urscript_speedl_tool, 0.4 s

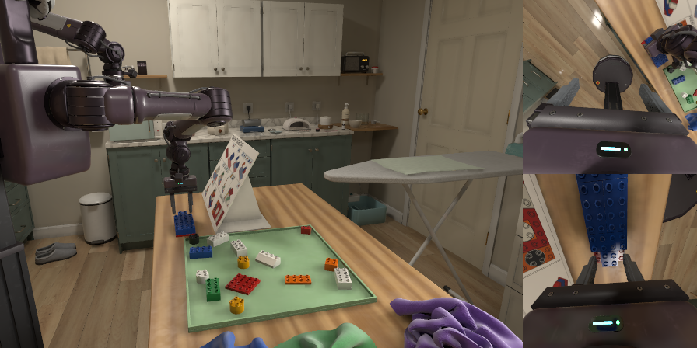R -289 458 1188, 0 100 0, -96 0 -28, 47. L -489 128 1210, 0 100 0, 87 0 -49, 110. Base. Camera 497, 0 27 96, 100 1 0

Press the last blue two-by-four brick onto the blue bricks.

speedl(in_tool([0.158, -0.016, -0.047, 0.01, 0.00, 0.08]), a=5) # right
rq_move(76) # right
speedl(in_tool([-0.001, -0.001, 0.000, 0.00, 0.00, 0.00]), a=5) # left
rq_move(0) # left
set_base([0.000, 0.000, 0.000])
